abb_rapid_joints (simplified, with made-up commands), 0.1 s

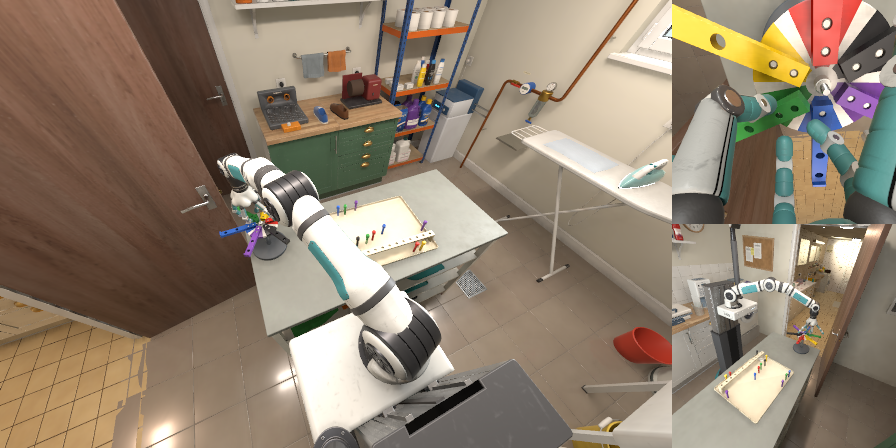R joints -19 63 51 1 65 -101, 746 244 209, 2 2 -100, -50 86 0, 39, tips 0 -25 147, 112 -36 130, 20 24 149, -15 21 146, -113 -36 129. Torso joints 842. Base. Camera 14 159 933, 58 -25 -78, -39 -92 0
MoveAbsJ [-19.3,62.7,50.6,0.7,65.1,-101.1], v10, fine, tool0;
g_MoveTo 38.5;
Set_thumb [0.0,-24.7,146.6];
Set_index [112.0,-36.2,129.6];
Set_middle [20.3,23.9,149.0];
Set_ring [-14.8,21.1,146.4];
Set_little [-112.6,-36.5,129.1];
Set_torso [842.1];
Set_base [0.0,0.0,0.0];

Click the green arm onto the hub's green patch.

MoveAbsJ [-19.4,63.0,50.1,0.2,65.7,-100.8], v20, fine, tool0;
g_MoveTo 26.2;
Set_thumb [0.0,-19.7,146.6];
Set_index [112.3,-36.2,129.3];
Set_middle [12.3,15.9,147.0];
Set_ring [-12.7,17.1,146.4];
Set_little [-112.3,-36.5,129.6];
Set_base [0.1,0.0,0.0];
